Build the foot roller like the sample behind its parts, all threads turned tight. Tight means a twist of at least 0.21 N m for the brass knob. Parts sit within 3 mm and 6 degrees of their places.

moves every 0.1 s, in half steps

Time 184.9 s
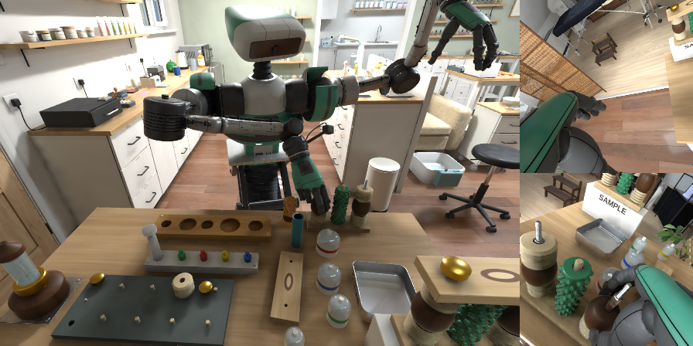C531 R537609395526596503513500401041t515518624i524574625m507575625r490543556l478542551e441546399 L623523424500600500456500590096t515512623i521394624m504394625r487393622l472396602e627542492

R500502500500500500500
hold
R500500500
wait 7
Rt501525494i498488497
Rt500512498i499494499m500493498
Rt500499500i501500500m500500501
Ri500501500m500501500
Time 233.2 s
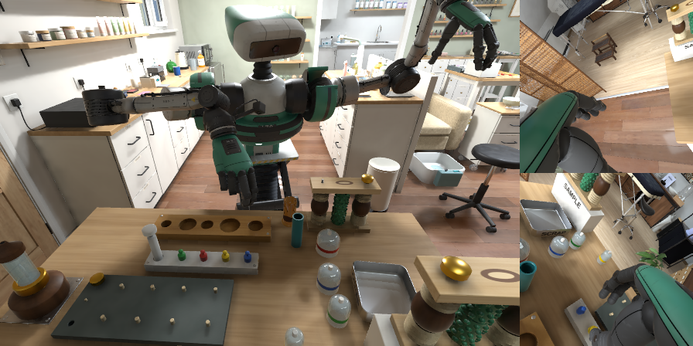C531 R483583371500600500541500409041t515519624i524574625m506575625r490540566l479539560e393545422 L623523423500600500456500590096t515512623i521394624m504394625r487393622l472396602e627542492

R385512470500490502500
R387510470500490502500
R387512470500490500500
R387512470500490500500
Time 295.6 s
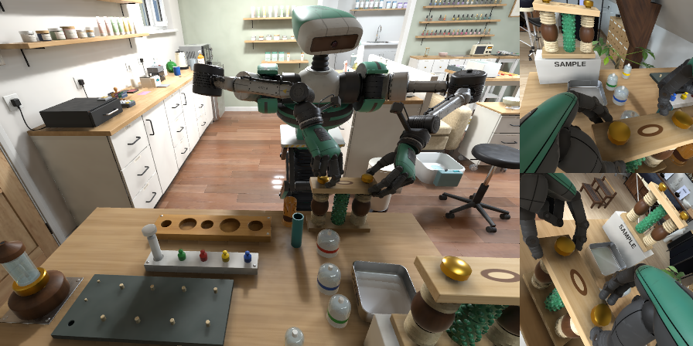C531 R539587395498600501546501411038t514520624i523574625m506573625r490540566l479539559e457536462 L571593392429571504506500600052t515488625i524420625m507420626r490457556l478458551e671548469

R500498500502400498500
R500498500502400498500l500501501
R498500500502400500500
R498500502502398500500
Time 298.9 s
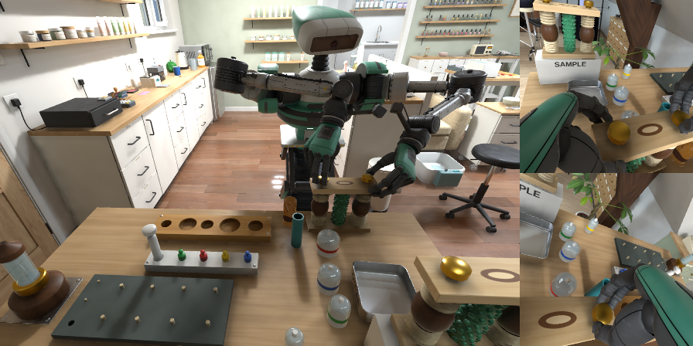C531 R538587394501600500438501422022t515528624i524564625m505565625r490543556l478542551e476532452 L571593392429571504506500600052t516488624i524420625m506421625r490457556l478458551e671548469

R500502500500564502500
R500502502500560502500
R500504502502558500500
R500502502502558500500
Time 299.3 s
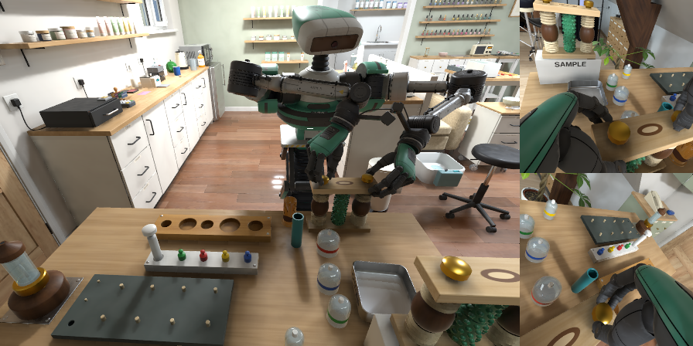C531 R538587394501600500411501454021t515528624i524564625m505565625r490543556l478542551e487534448 L571593392429571504506500600052t516488624i524420625m506421625r490457556l478458551e671548469

R500502502502558500500
R500502502500558500500
R500502502500542500500 Lt500470494
hold
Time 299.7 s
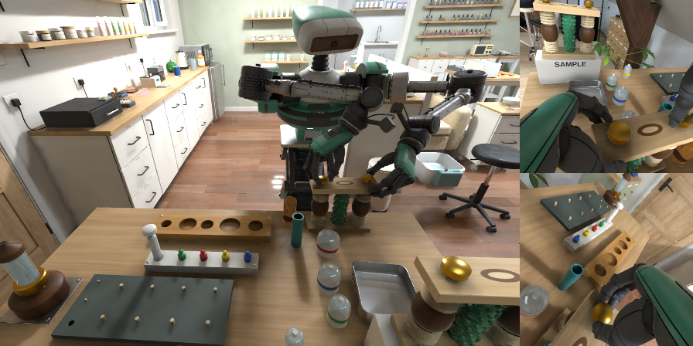C531 R538587394501600500401501486021t515528624i524564625m505565625r490543556l478542551e495537446 L571593392429570504506500600052t516488624i524420625m506421625r490457556l478458551e671548469

hold
R500502502502500502500t503521493i497489497m500489496e506486503
Rt501510498i499495499m500495499e510482503
Rt500499500i501500500m500501500
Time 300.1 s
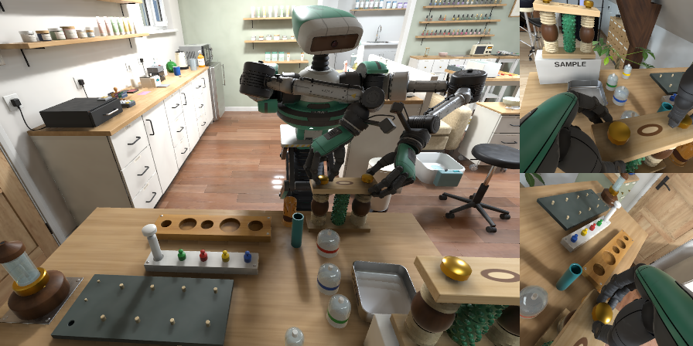C531 R538587394500600500401500487023t515528624i524565625m505566626r490543556l478542551e496535447 L571593392429570504506500600052t515488624i524420625m506420625r490457556l478458551e671547469

R500502502500492502500i501501500e503482506
R502502502500458502500t500498500i500501500m500501500e480460517
R502496500500422500500t500498500i499502500m500502500
R500494500502400500500t500496500i500503500m500504500e425466526
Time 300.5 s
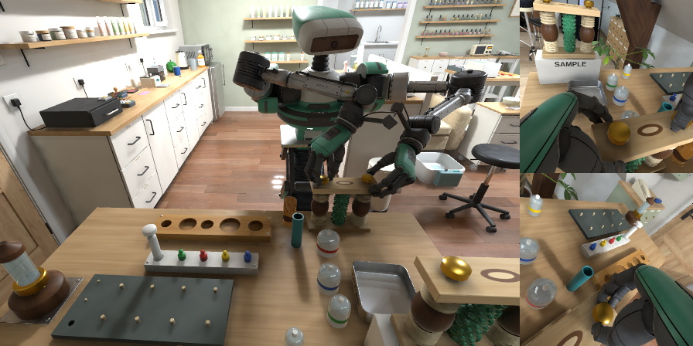C531 R538587394500600501412500452027t515525624i524567625m505568625r490543556l478542551e492529449 L571593392429570504506500600052t515488624i524420625m506420625r490457556l478458551e671548469

R500496500500396500500t500494500i500506500m501507500r500498504l500498504
R500496500500396500500i500505500m501505500r500499504l500499503
R500496500500398500500i499503500r500498507l501498506
R498498500500396502500t500499500l500500503
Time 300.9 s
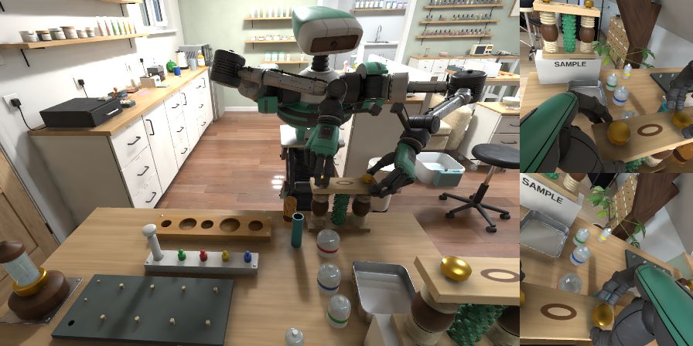C531 R539587394499600500467500406038t515520624i524573625m506574625r490541562l478540556e474528455 L571593392429570504506500600052t515488624i524420625m506421625r490457556l478458551e671548469

R498498502500396500500r500500503l500500503
R498498502500396500500i500501500r500500502l500500502
R498498500502398500500r500500502e441532528
R498500500502400500500
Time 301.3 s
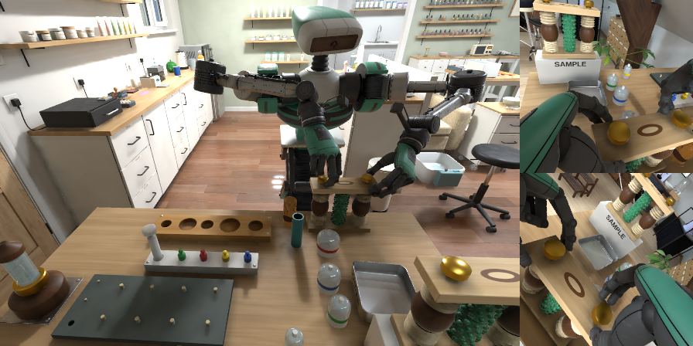C531 R539587395498600500539501408039t515520624i524573625m506574625r490541565l478540558e459534461 L571593392429571504506500600052t515488624i524420625m506420625r490457556l478458551e671548469

R500498500502400500500r500500502l501500501
R498500500502402500500
R498500500502402498500l500499501
R498500500502400498500
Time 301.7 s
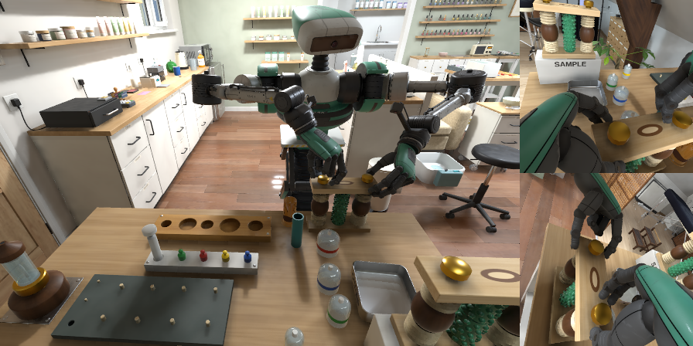C531 R539586395499600499589500454039t515520624i524573625m506574625r490541566l479539560e456543461 L571593392429571504506500600052t515488624i524420625m506420625r490457556l478458551e671548469

R500500502502398498500e538536465
R502500502502428498500
R502500502500466500500
hold
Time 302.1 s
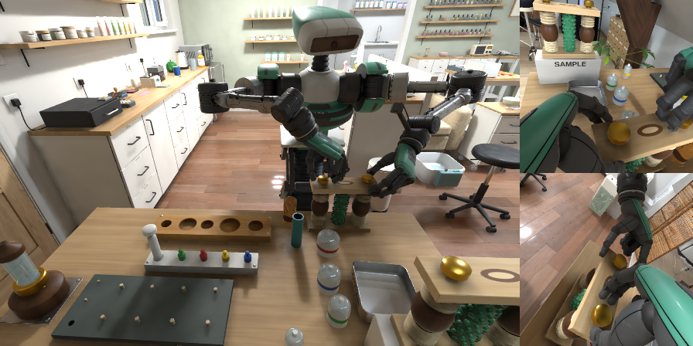C531 R539586395500600499600500494039t515520624i524573625m506574625r490541566l478539560e461548456 L571593392429570504506500600052t515488624i524420625m506421625r490457556l478458551e671548469

Rl501500500
R498500500500502500500t500501500i500498500m500498500
R500500500t500505500i500495500m500495500
Ri500495500m500495500
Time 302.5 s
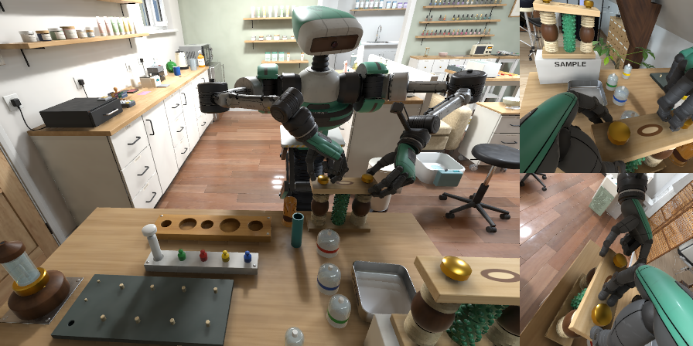C531 R539586395500600499600500494033t515523624i524570625m506570625r490541566l479539560e461548456 L571593392429570504506500600052t515488624i524420625m506421625r490457556l478458551e671548469

Rt500504500i500495500m500495500
Rt500504500i500495500m500495500
Ri500495500m500495500
Rt500499500i500494500m500495500
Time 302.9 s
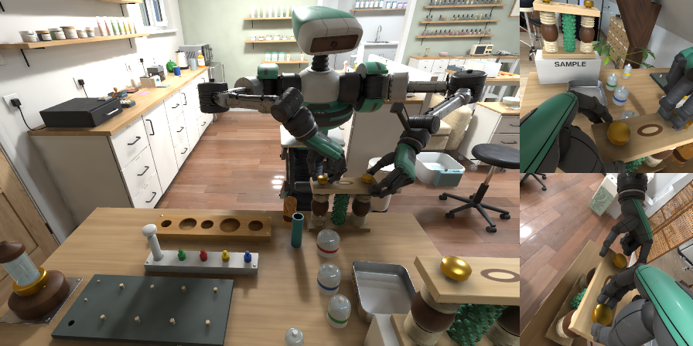C531 R539586395500600499600500494025t515525624i524565626m506566626r490541566l479539560e461548456 L571593392429570504506500600052t515488624i524420625m506421625r490457556l478458551e671548469

Ri500494500m500500499
R498500500t501508498i499497499m500496498r500500499l500500499
Rt502519495i498494497m500492496r500500497l500500498
R498500500500502500500t502521495i498492497m500491497l501500497
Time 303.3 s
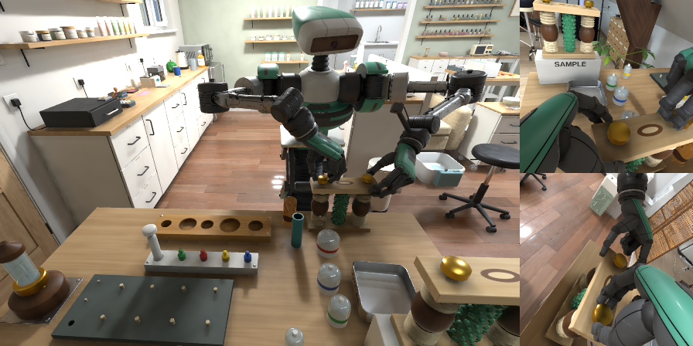C531 R538586395500600499600500494023t515527624i524564625m506565625r490541565l479539558e461548456 L571593392429570504506500600052t515488624i524420625m506421625r490457556l478458551e671548469

R500500500500518500500t501517496i499492497r500500497
R500500500500538500500r500500497l501500497
R500500498500552500500r500500497
R500500498500556500500r500500497l500500498
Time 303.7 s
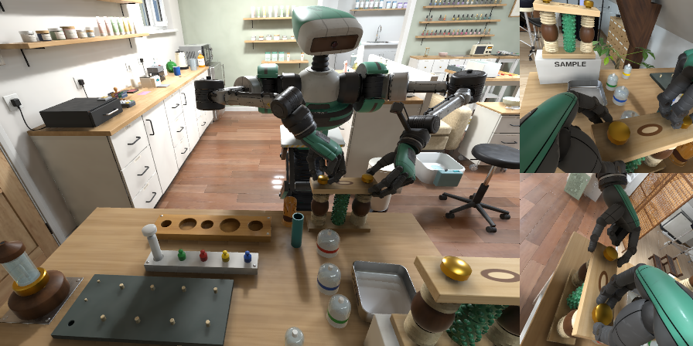C531 R539587395500600500594500467022t512527624i524563625m507566626r490540561l480539555e458547459 L571593392429570504506500600052t515488624i524420625m506420625r490457556l478458551e671548469

R500500498498556500500t504517495i498492498m499490496r500500497l500500498
R500498498498556500500t507520494i498491497m499488495l500500498
R499498496498556500500t507521494i498490497r500501497l500501498
R499498496500556498500t506523493i497489497m500487495
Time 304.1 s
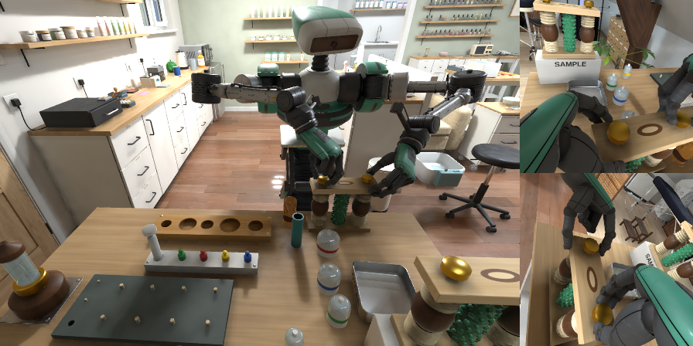C531 R539587395499600500578500437022t513527624i525563625m506565625r491540558l479539553e455542462 L571593392429570504506500600052t515487624i524420625m506420625r490457556l478458551e671548469

R500500498500556498500t506523493r499501498l500501499
R500500498500556500500i497489496r499501499l500501499
R500500498498558500500t508523493
R498500498498558500500
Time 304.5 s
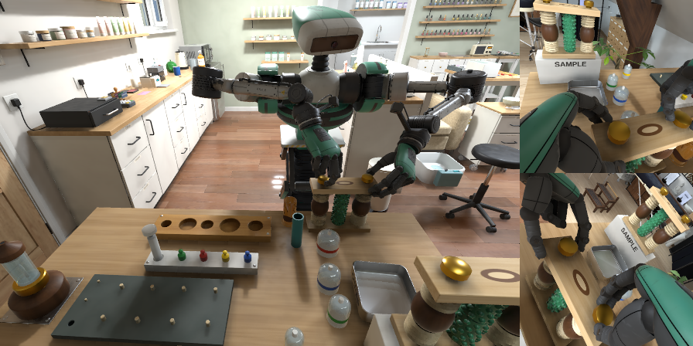C531 R539587395500600499544500410022t512527624i524562625m507566626r490542557l478541551e456538462 L571593392429570504506500600052t516487624i524420625m506420625r490457556l478458551e671548469

R500500500500500500500r500501499l500501499 L500500500
hold
hold
hold
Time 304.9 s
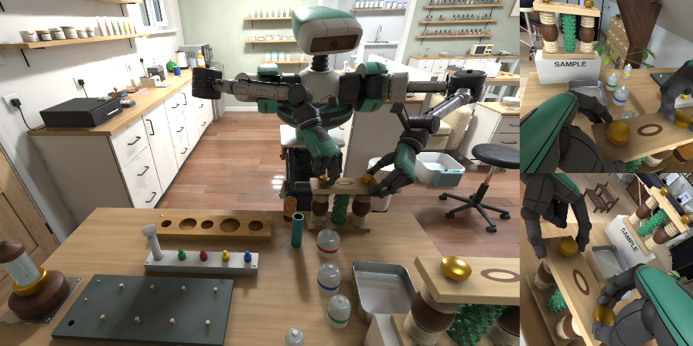C531 R539587395500600500549500413022t515527624i524562625m507565625r490542556l478542551e456539462 L571593392429571504506500600052t515488624i524420625m506421625r490457556l478458551e671548469

hold
R500498500500502500500
R498498500500510500500
R500498500500520498500
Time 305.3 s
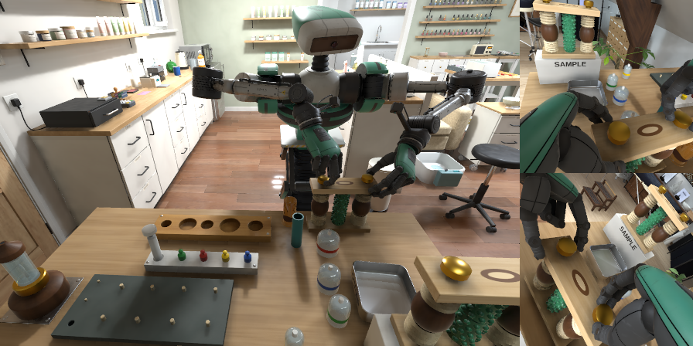C531 R539587395500600500545500411022t514527624i524562625m507565625r490542556l478542551e456538462 L571593392429570504506500600052t515488624i524420625m506421625r490457556l478458551e671548469

R500498500500524498500
R500498500500526500500t508524492i499491497r500501500
R498498498500526500500e512484496
R498498498500524500500m498486494
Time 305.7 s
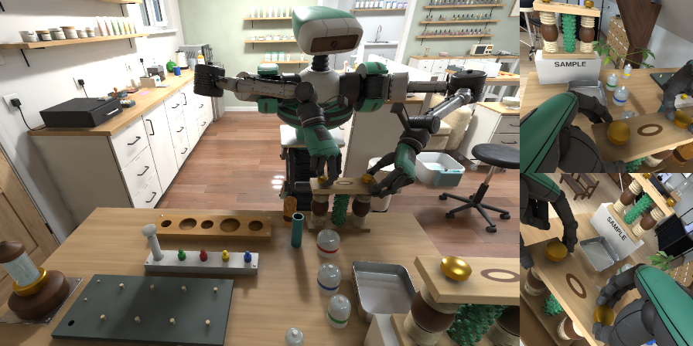C531 R539587395500600500529500404021t514527624i524561625m507566626r490543556l478542551e458537461 L571593392429570504506500600052t515488624i524420625m506420625r490457556l478458551e671548469

R498498498500516500500
hold
hold
R498498500500506500500
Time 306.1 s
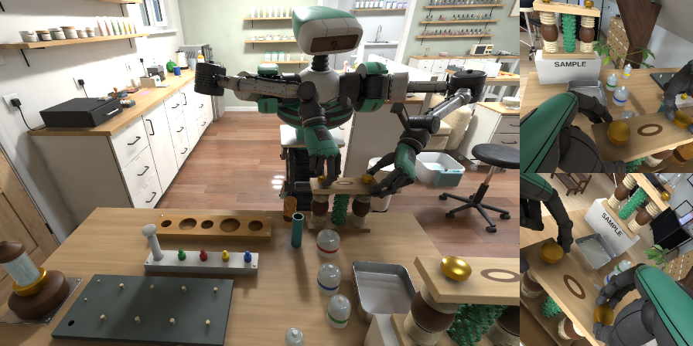C531 R539587395500600500525500403021t513528624i525561625m505566625r490543556l478542551e459536461 L571593392429570504506500600052t515488624i524420625m506421625r490457556l478458551e671548469

R498498500500508500500
R498498498500510500500
R496498499500510500500t510523492
R496498499498508500500
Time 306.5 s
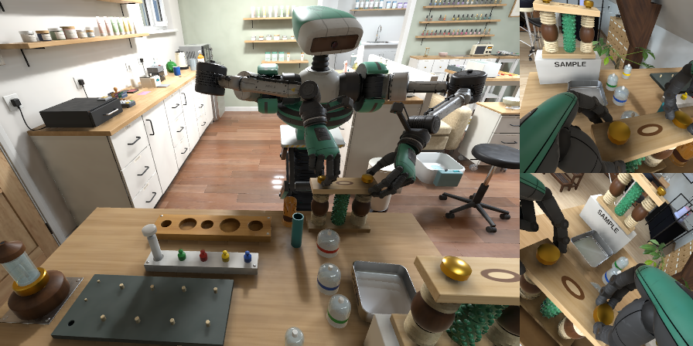C531 R539587395500600500520500402021t513528624i525561625m505566625r490543556l478542551e460535460 L571593392429570504506500600052t515488624i524420625m506420625r490457556l478458551e671548469

hold
hold
R500500500500500500500
hold
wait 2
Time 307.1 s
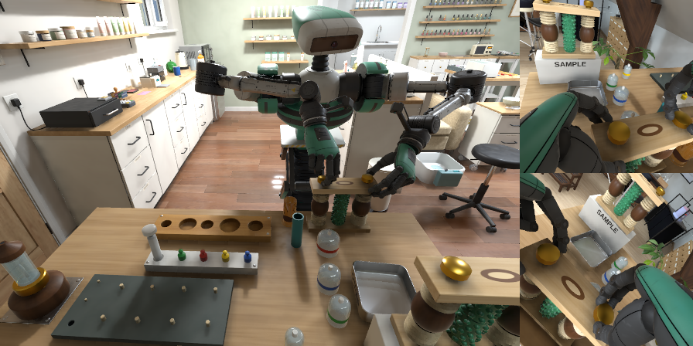C531 R539587395500600500519500402020t514528624i525561625m505566625r490543556l478542551e460535460 L571593392429571504506500600052t515488624i524420625m506420625r490457556l478458551e671548469

R500500500500500500500
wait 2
Rt511523492i497491497
Rt511522493 Lt502472495m500514497
Rt505511498i499496499m500493498 Lt501486499i500507500m500507499
Rt499500500i501500500m500500501 Lt499500500i500499500m499500500
Rt500499500i500501500m500501500 Lt500501500m500499500
Rt500499500i500502500m500502500 Lt500501500i500498500m500499500
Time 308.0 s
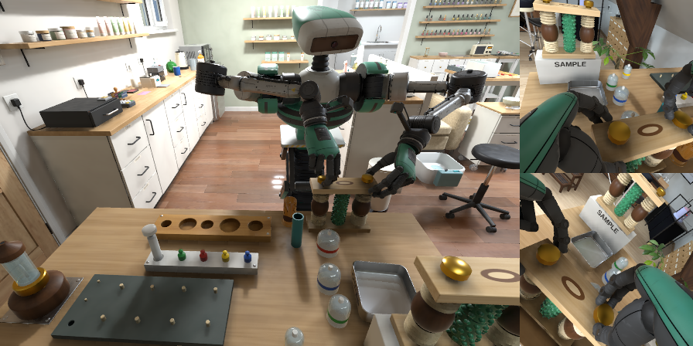C531 R539587395500600500520500402024t513526624i525562625m505567626r490543556l478542551e460535460 L571593392429570504506500600056t516489625i524419626m506419626r490457556l478458551e671548469

Rt501499500i500503500m500502499 Lt500502500i500498500m500498500
Rt501497500i500503500m500503500 Lt500503500i500497500m500497500
Rt501491499i500512500m500508499r500500503l500499501 Lt500508500i500492500m500491500r500500503l500501501
Rt501487500i499516501m501513500r500497506l501498505 Lt500506500i500494500m500493500r500502506l501502505
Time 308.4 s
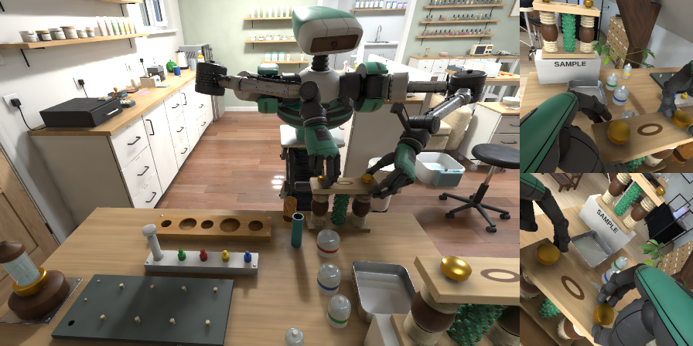C531 R539587395500600500519500402032t514522624i525568625m505571626r490543556l478541551e460535460 L571593392429571504506500600064t516493625i524414626m506415626r490457556l478458551e671548469

Rt501484500i499519500m501516499r500499504l500498504 Lt499503500r500504505l500502504
Rt501483501i499518500m501517500r500498506l501499506 Lr500502505l501502504
Rt500485500i499516500m500515500r500499505 Lr500499503l501501504
Rt500490500m500510500r500498503l501500504 Lr500499503l501500504
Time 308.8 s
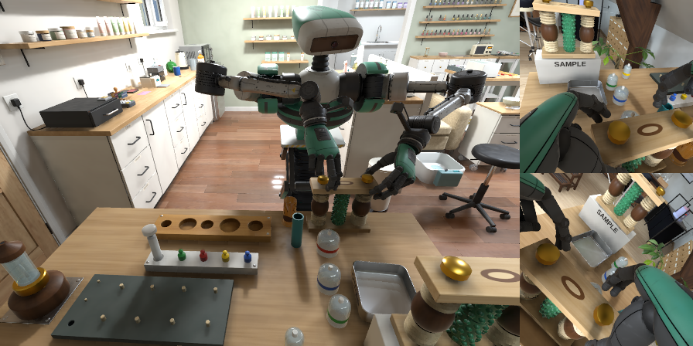C531 R539587395500600500519500402075t515502625i524592626m506592625r490540564l479539557e460535460 L571593392429570504506500600071t515496625i524411626m506410626r490459563l479461557e671548469

Rr500500502l500500502 Lr500500502
hold
R500486500500502500500 L500486500r500501501l500500501
R498468500 L500466502
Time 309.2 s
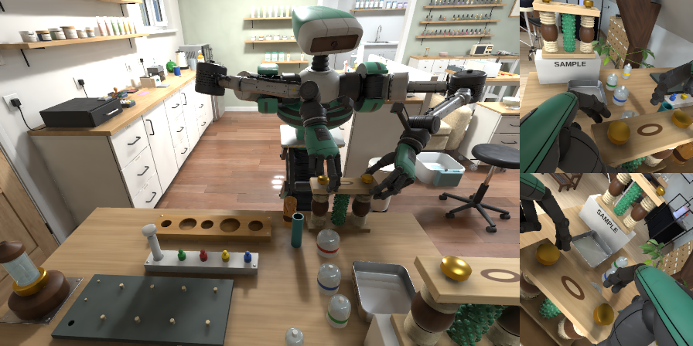C531 R539587395500600500519500402084t515497624i524596626m506596625r490540566l479539559e460535460 L571592392429570504506500600071t515496625i524411626m506410626r490459565l479461559e671548469

R496460499501504494500 L498448502500496498500
R492470499502506486500 L496442502503492496500
R490484499503508475500 L494452503507484493500
R490496499502508469500 L494472503511476489500
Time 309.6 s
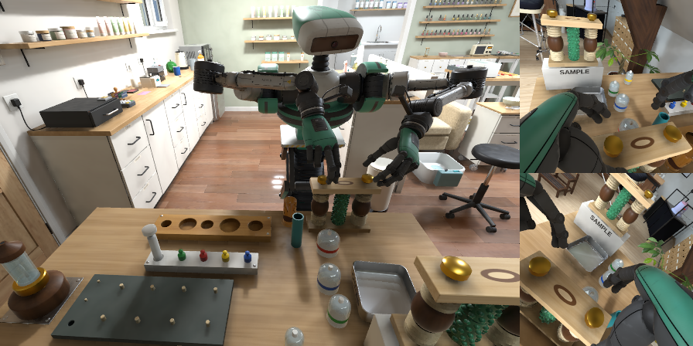C531 R538581395509600501515499401084t515497624i524596626m506596625r490540566l479539559e457535463 L571582392431572502500497600071t515496625i524411626m506410626r490460566l479461560e671544469

R490504499502510466500 L494488503512470484500
R490506499502510466500 L494492503512468482500e475466479
R490506499504510465500 L494494503512466482500e469462476
R490506501504508465500e465524529 L496494502512466484500
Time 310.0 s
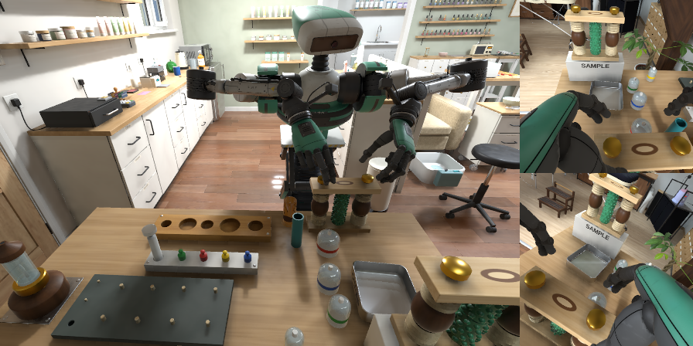C531 R537581395533594500508498400084t515497624i524596626m506596625r490540566l479539559e450541467 L570580392440580494478490597071t515496625i524411626m506410626r490460566l479461560e666537465

R490510501504508465500e471524526 L496494502512468484500
R490508499502510466500 L494492501512468484500
R490512501502510467500 L492494503512468482500
R492508501502510467500 L492494501512468482500
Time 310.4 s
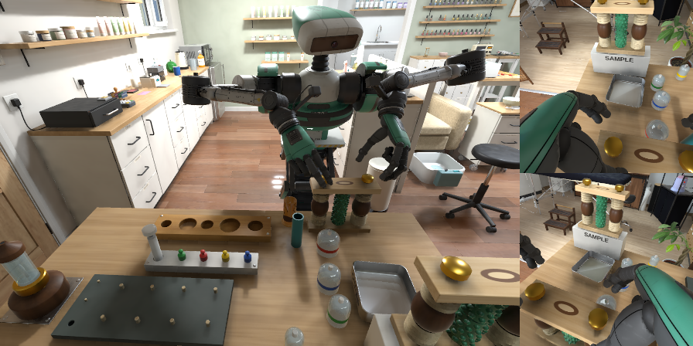C531 R536583395555584499500498400084t515497624i524596626m506596625r490540566l479539559e444546473 L569580392452587488454486588071t515496625i524411626m506410626r490460566l479461560e657531459

R494510501502508469500 L494496501514468484500
R494510501502506471500 L494496501514468484500
R496518501501504480500 L494496503512468484500e441468479
R496530501 L492496503512470482500
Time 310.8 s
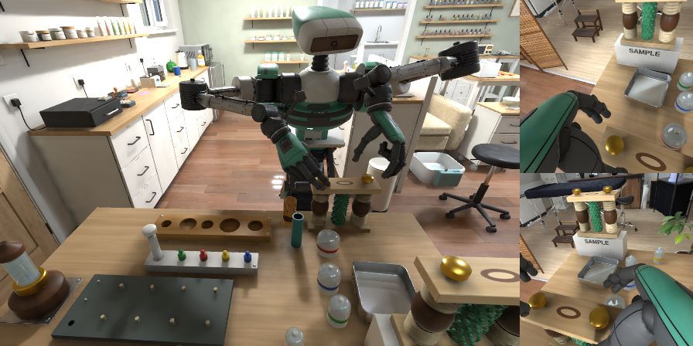C531 R536585395570572497496500400084t515497624i524596626m506596625r490540566l479539559e440551477 L569579392465593487434485574071t515496625i524411626m506410626r490460566l479461560e646525454

R498536500500502498500 L494496501512468482500
R498532500 L494496501514468484500
R500522500 L494498501514468484500
L494498501514468484500
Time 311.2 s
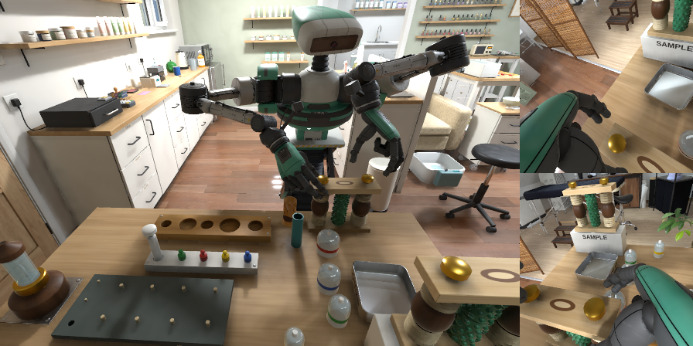C531 R536591395570571496495500400084t515497624i524596626m506596625r490540566l479539559e440554477 L568579393479597490418488556071t515496625i524411626m506410626r490460566l479461560e633522450

L494498499512468482500
L494498499512468482500e432492491
L494498501512470484500e431486497
L494496501510472487500
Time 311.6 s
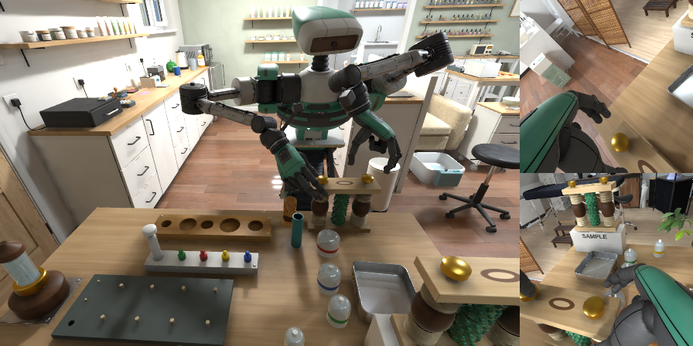C531 R536591395570571496495500400084t515497624i524596626m506596625r490540566l479539559e440554477 L568578393493600495406495535071t515496625i524411626m506410626r490460566l479461560e619520448

L496496501509478489500
L496500501509482491500
L498500500505490493500
L500500500502496498500e490498501
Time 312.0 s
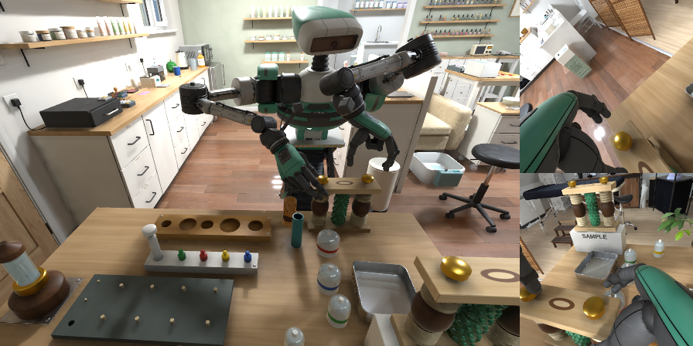C531 R536591395570571496495500400084t515497624i524596626m506596625r490540566l479539559e440554477 L567578393500600500402500522071t515496625i524411626m506410626r490460566l479461560e611521447

Le496494502
hold
Rm500499500 Lt500501500i500499500
R502500502t500505500i500496500m500495500 Lt500495500i500505500m501506500
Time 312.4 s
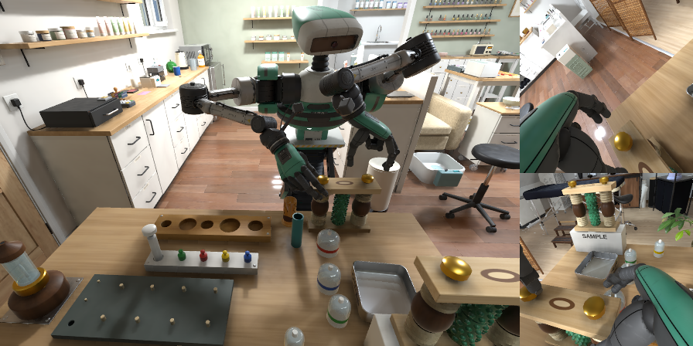C531 R536591395570571496495500400084t515497624i524596626m506596625r490540566l479539559e440554477 L567578393500600500402500522071t515497625i524411626m506410626r490460566l479461560e610521448

R504502501 Lt500489500i500511500m501512500
R504504501t500505500i500496500m500495500 Li500511500m500512500
Rt500505500i500496500m500495500 Lt500490500i500511500m500511500
R500500502500500498500t500505500i500496500m500495500 L502510498t500492500i500505500
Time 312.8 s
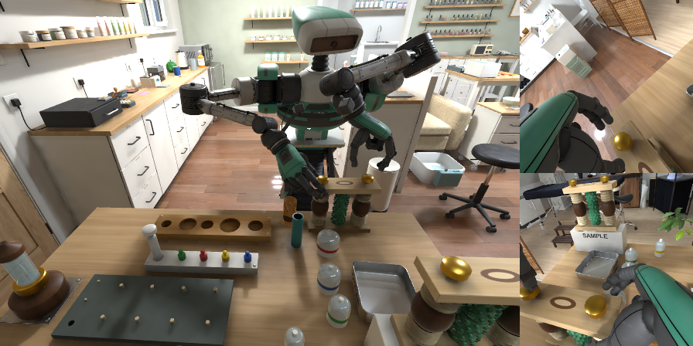C531 R536592395570571496495500400070t515504624i524590626m506589625r490540566l479539559e440554477 L567578393500600500402500522045t515484625i524424626m506425626r490460566l479461560e610521448

Rt500505500i500496500m500495500 L505526493t500498500i500504500
Rt500504500i500496500m500495500 L507536493t500497500
Rt500504500i500496500m500495500 L505534495t500498499i500503499m500502499
Rt500504500i500496500m500495500 L502530498t500498500i500501500m500500499
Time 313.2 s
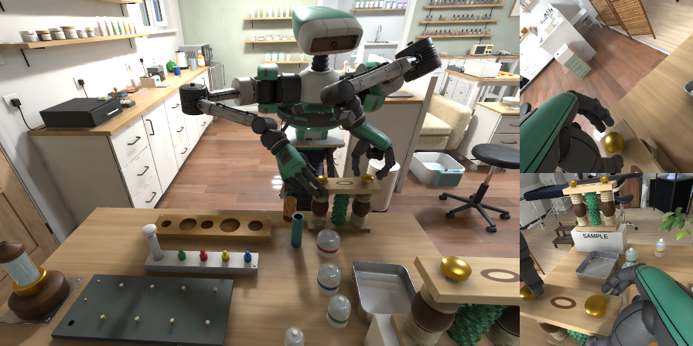C531 R536592395571570496495500400060t515509624i524585626m506583625r490540566l479539559e440555477 L568585391500600500402500522038t515480624i524428625m507428625r490460566l479461560e611523446

Rt500504500i500496500m500495500 L502524500t500499500
Rt500504500i500496500m501500500 L500520500i500499500m500499500
R500500500t500499500i500495500 L500514500
Ri500499500 L500508500
